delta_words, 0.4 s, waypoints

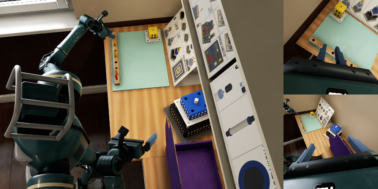R -27 1108 486, 41 56 72, 91 -33 -26, 110. L -192 1480 1267, 53 80 27, 47 -1 -88, 28. Base. Camera 1623, -1 86 51, 100 1 0

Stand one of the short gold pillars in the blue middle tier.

R right 0 L left 25 down 31 away 38 ccw 4 B500500500
